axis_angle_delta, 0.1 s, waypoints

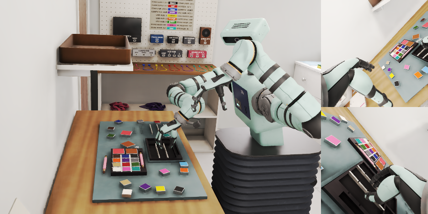R 486 134 45, 6 -1 -100, 100 4 6, 22, tips 12 20 105, 18 54 105, 3 55 106. L 401 401 300, 0 0 -100, -100 0 0, 81, tips 13 10 103, 18 -89 104, 3 -90 105. Base. Camera 712 1386 626, -15 -94 -31, -99 14 5

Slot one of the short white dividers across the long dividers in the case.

right position: 0.0 -7.7 1.5; rotation: -0.01 1.00 0.04 0.9; gripper: 1.9; thumb: 0.0 0.3 0.0; index: 0.0 0.0 0.0; middle: 0.0 0.0 0.0
left position: 0.0 0.0 0.0; rotation: 0.82 -0.58 -0.04 0.1
